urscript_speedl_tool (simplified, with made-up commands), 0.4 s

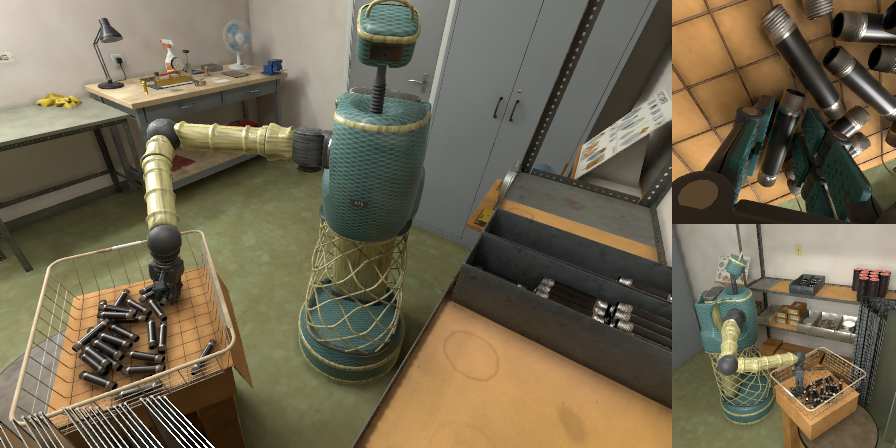R -486 817 726, -20 98 4, -97 -21 14, 30. Base. Camera 1587, 3 58 81, 100 -6 0

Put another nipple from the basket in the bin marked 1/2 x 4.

speedl(in_tool([-0.001, 0.000, 0.000, 0.00, 0.00, 0.00]), a=5)
rq_move(250)
set_base([0.000, 0.000, 0.000])
